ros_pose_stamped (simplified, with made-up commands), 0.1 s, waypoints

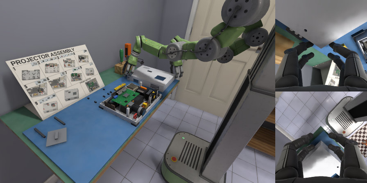R 349 -154 53, -14 -14 -98, -72 70 0, 40, tips 18 -28 147, 18 28 147, -18 28 146, -18 -27 146. L 657 95 58, 26 27 -93, -72 70 0, 40, tips 18 28 147, 18 -28 147, -18 -28 146, -18 28 147. Base. Camera 94 865 506, 43 -73 -53, -84 -54 6
right_pose: {position: {x: 0.3491, y: -0.1540, z: 0.0528}, orientation: {x: 0.387, y: -0.916, z: 0.038, w: 0.095}}
right_gripper: {position: 0.0396}
right_thumb: {thumb_x: 0.0185, thumb_y: -0.0279, thumb_z: 0.1467}
right_index: {index_x: 0.0184, index_y: 0.0277, index_z: 0.1465}
right_middle: {middle_x: -0.0184, middle_y: 0.0278, middle_z: 0.1463}
right_ring: {ring_x: -0.0184, ring_y: -0.0275, ring_z: 0.1463}
left_pose: {position: {x: 0.6567, y: 0.0947, z: 0.0585}, orientation: {x: -0.381, y: 0.905, z: 0.075, w: 0.174}}
left_gripper: {position: 0.0398}
left_thumb: {thumb_x: 0.0185, thumb_y: 0.0280, thumb_z: 0.1468}
left_index: {index_x: 0.0184, index_y: -0.0278, index_z: 0.1467}
left_middle: {middle_x: -0.0184, middle_y: -0.0279, middle_z: 0.1465}
left_ring: {ring_x: -0.0184, ring_y: 0.0277, ring_z: 0.1466}
base: {forward: 0.0000, left: 0.0000, turn_left: 0.000}

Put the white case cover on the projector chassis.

right_pose: {position: {x: 0.3598, y: -0.1435, z: 0.0484}, orientation: {x: 0.386, y: -0.917, z: 0.036, w: 0.092}}
right_middle: {middle_x: -0.0184, middle_y: 0.0279, middle_z: 0.1462}
right_ring: {ring_x: -0.0184, ring_y: -0.0276, ring_z: 0.1463}
left_pose: {position: {x: 0.6464, y: 0.0839, z: 0.0538}, orientation: {x: -0.381, y: 0.905, z: 0.070, w: 0.174}}
left_gripper: {position: 0.0397}
left_thumb: {thumb_x: 0.0185, thumb_y: 0.0278, thumb_z: 0.1471}
left_index: {index_x: 0.0184, index_y: -0.0281, index_z: 0.1468}
left_middle: {middle_x: -0.0184, middle_y: -0.0282, middle_z: 0.1465}
left_ring: {ring_x: -0.0184, ring_y: 0.0276, ring_z: 0.1467}
base: {forward: 0.0000, left: 0.0004, turn_left: 0.000}
